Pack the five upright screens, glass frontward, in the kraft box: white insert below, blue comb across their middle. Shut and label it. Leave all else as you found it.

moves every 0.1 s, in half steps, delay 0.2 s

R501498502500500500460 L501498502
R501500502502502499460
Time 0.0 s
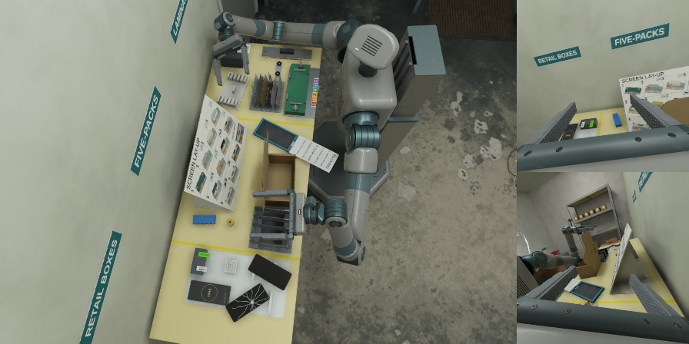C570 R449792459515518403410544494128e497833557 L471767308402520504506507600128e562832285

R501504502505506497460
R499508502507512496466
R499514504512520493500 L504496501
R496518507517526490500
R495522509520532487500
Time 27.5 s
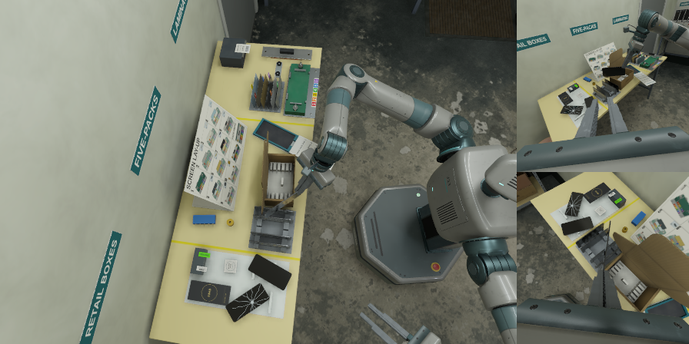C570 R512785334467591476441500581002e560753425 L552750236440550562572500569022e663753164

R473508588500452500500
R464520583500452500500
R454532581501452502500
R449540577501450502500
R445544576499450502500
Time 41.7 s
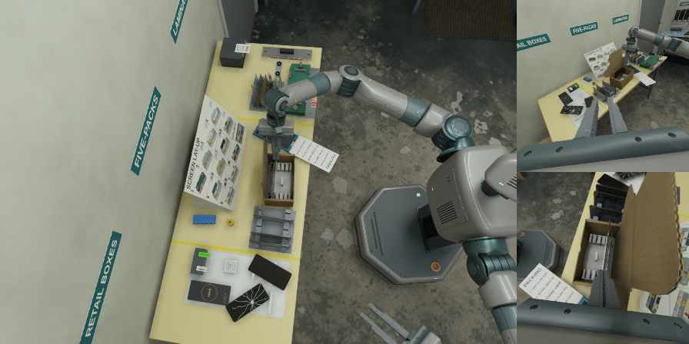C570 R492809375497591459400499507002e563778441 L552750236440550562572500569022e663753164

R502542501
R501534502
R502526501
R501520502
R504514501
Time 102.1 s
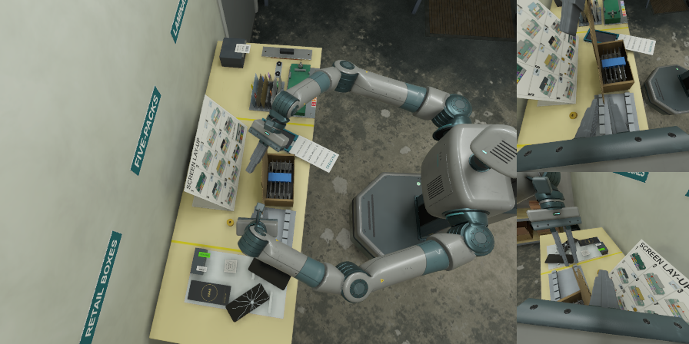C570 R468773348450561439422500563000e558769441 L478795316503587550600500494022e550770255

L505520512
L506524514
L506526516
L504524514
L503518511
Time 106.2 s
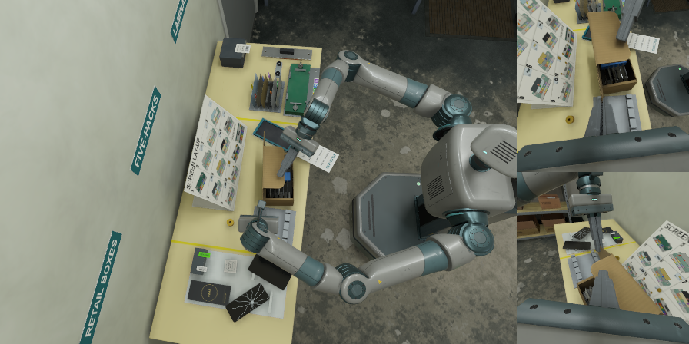C570 R495787350453563438420500561000e565777459 L478802319503587550600500494002e549775254

R478478621519468493500
R476486626521466491500
R475496630521464491500
R476508628521464491500
R476526622523462492500
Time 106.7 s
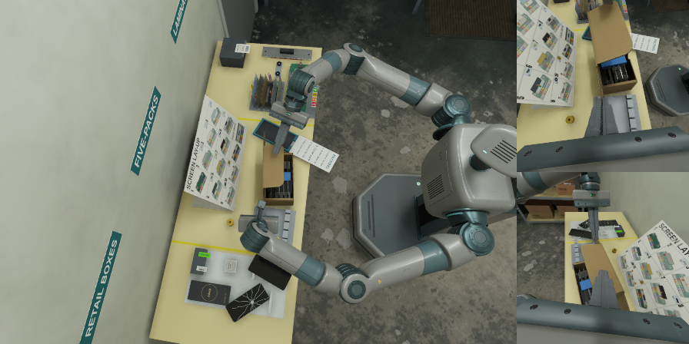C570 R491779371468572438410498544000e568772463 L478802319503587550600500494002e549775254

R477544610523462492522
R481558590523464492500
R484564572521470493500
R488558549518476497500
R493548531513482498500
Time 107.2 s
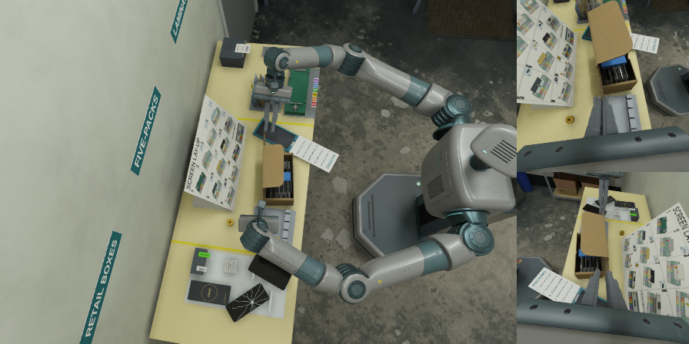C570 R486785395488582444402499519022e566768458 L478802319503587550600500494002e549775254

R498530516
R500516508
hold
R502502501
R502500501502500501500
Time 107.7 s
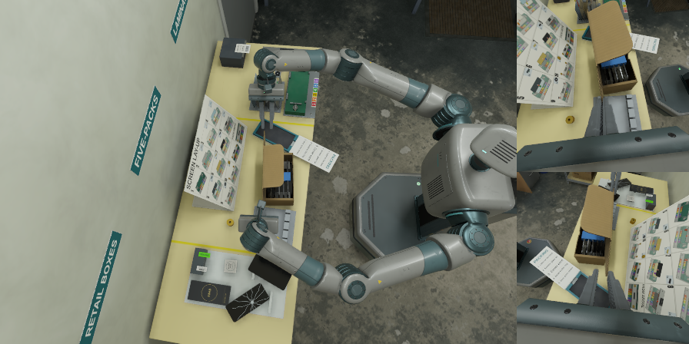C570 R484794402497586449400500506022e563769453 L478802319503587550600500494002e549775254

hold
hold
R501502496
R500508494501498498500
R495516488501496498500
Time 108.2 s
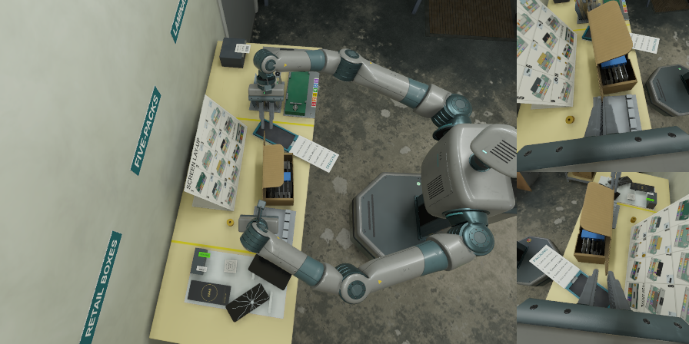C570 R484795402497587450400500506022e563769453 L478802319503587550600500494002e549775254

R494524486
R492528483501496498500
R492528483500496500500
R492522485500496500500
R495518488
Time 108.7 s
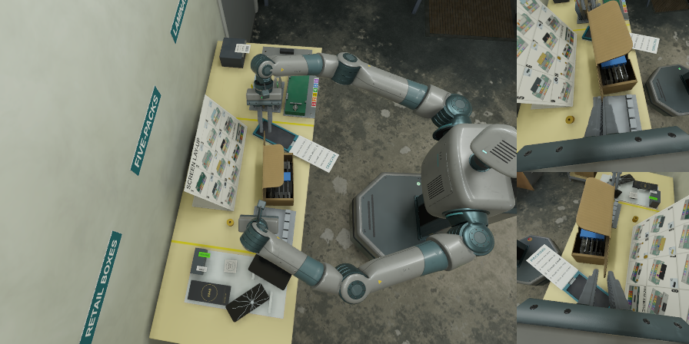C570 R482799400499587450400501504022e562770450 L478802319503587550600500494002e549775254

R498510493500498500500
hold
hold
R504498499500500500478
hold
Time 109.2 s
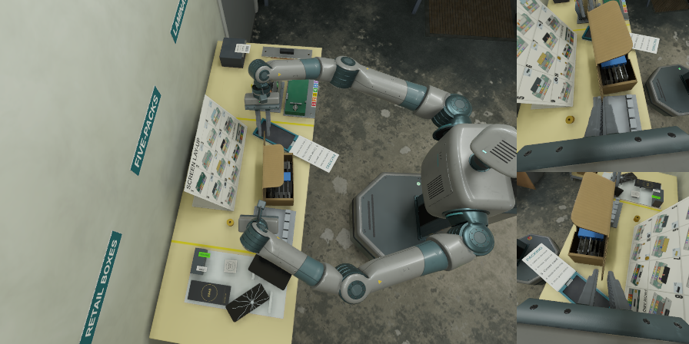C570 R480802398500587450400501502022e560771447 L478802319503587550600500494002e549775254

hold
hold
hold
R504496499500504500500 L506498500499496502500
R509496498500508500500 L510498501499490502500
R513496498500516500500 L514498502499482502500
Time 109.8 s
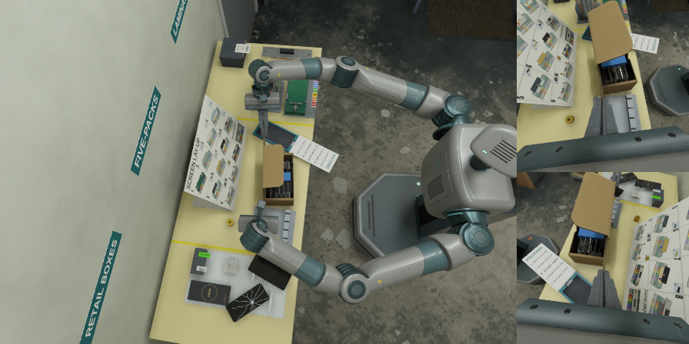C570 R481802398500587450400501502002e560771447 L478802319503587550600500494002e549775254

R518496497500522500500 L518498501500474500500
R522498496499530502500 L522498502498466499500
R524498494499536502500 L526498505498460499500
R527498493499542502500 L529498506500456500500
R529496492500544500500 L531498509500454500500
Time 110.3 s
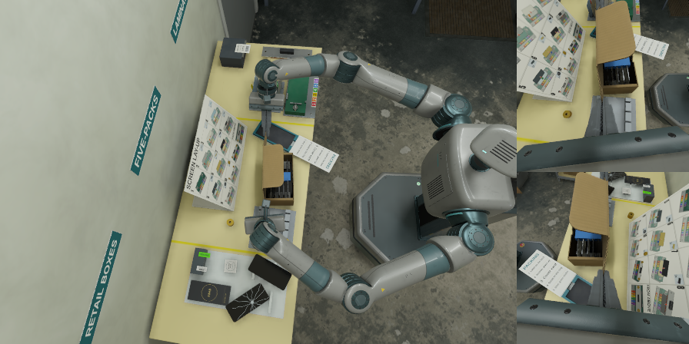C570 R483802398492587451401500516002e563773454 L481802319494587549599500511002e552777247

R530498488500544500500 L530498511500452500500
R529498487498546499500 L528498510500452500500
R527498485498546499500e524496534 L527500514500454500500
R525498484500546500500 L527500516500454500500
R526498482500546500500 L527498516500454500500
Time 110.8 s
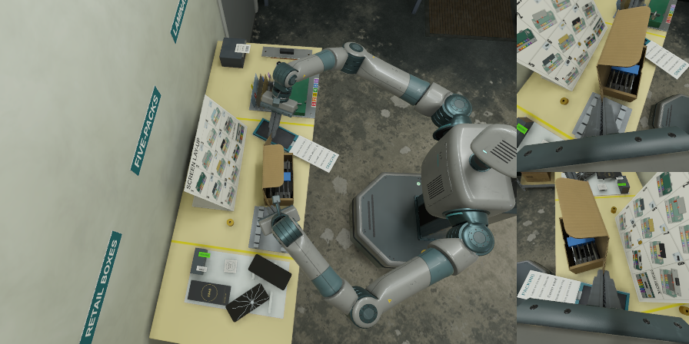C570 R488802396477587456412500547002e570776467 L487802321478587545590501543002e556779237

R524496482500546500500 L524498517500454500500
R523498479500546500500 L522498519500454500500
R521498479500546500500 L521498521500454500500
R519498478500546500500 L521498523500454500500
R517498478500546500500 L519498522500454500500
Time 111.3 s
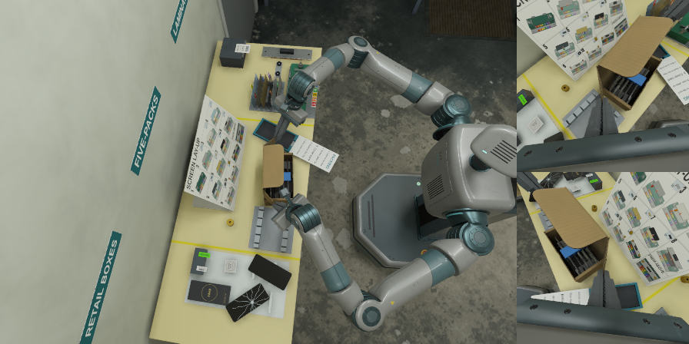C570 R493802392463587467432500574002e574774471 L491802324464587535571501571002e558777235

R515498475499546502500 L516500523502454501500
R515498475499546502500 L516500523501454502500
R513498475499546504500 L516500525501454502500
R514500473499546504500 L516500525501454504500
R512500472498546506500 L513502527501456504500
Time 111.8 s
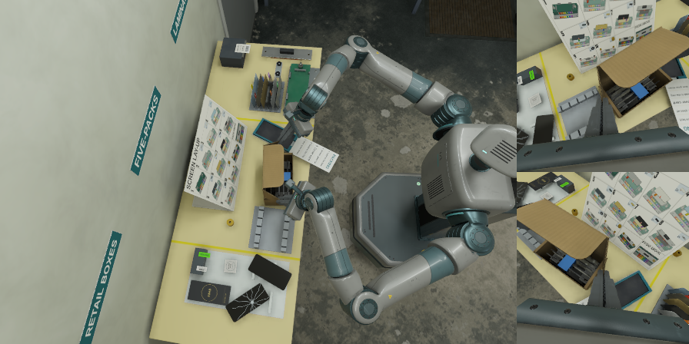C570 R496802388453586481461499592002e572770469 L495802329454586521543501590002e555774240

R512502472498544506500 L511502526502456507500e481482553
R512504474497542510500 L511506526503458511500
R513508477498538516500 L514510523504462516500
R514514481498532522500 L515514519504468524500
R515518485498524529500e491508487 L515520515504476530500
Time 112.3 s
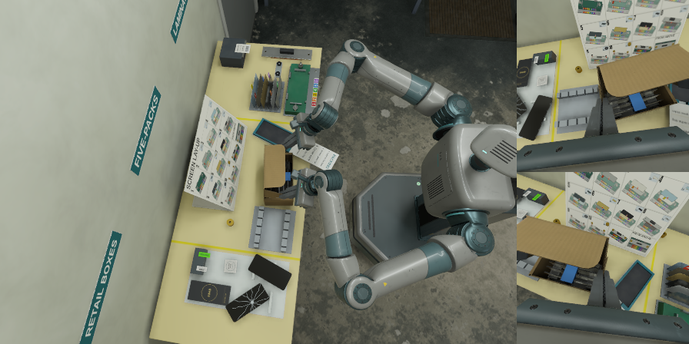C570 R498803382445584496492499600002e568767461 L497803334445583506512501599002e552770250

R515522490498514535500 L516524509502484536500
R518526495499508539500 L517528505503492540500
R517526499500502537500 L516528501502498538500
R515524500500500535500 L515526500500502535500
R513518499501498527500 L511520499501502527500
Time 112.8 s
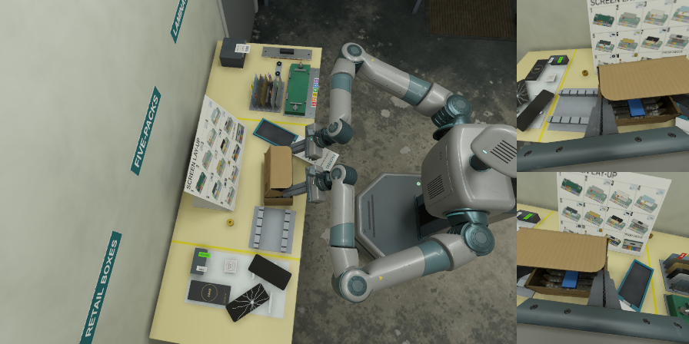C570 R501808380427568504506501600002e567769459 L500808337427568499498499600002e550773254

R511514499502498521511 L509516498500502521500
hold
hold
R511494499 L502502499499500502500
R521488500500498500500
